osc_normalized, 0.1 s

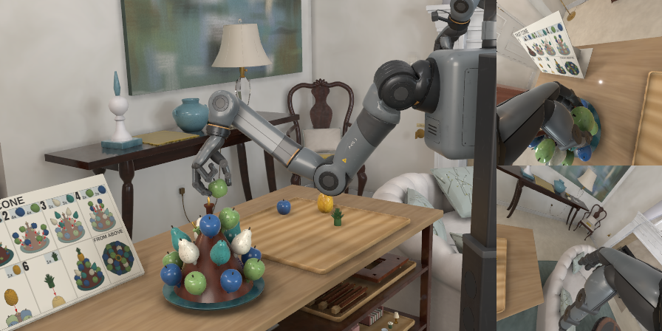R 546 -65 505, 0 0 -100, 100 0 0, 96, tips 17 -13 122, 29 106 123, 6 107 125, -18 107 121. L 226 666 233, -6 -36 -93, 20 -92 34, 43, tips 17 -15 123, 26 -76 124, 6 -75 124, -13 -42 56. Base. Camera -1316 632 645, 97 -3 -23, -4 -100 -4

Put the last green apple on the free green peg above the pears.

[0.000, 0.000, 0.000, 0.000, 0.000, 0.000, -1.00, 0.000, 0.000, 0.000, 0.000, 0.000, 0.000, 0.000, 0.000, 0.000, 0.000, 0.000, 0.000, -0.124, 0.072, 0.032, -0.008, 0.015, 0.088, 0.40, 0.000, 0.000, 0.000, 0.000, 0.000, 0.000, 0.000, 0.000, 0.000, 0.000, 0.000, 0.000, 0.000, 0.000, 0.000]
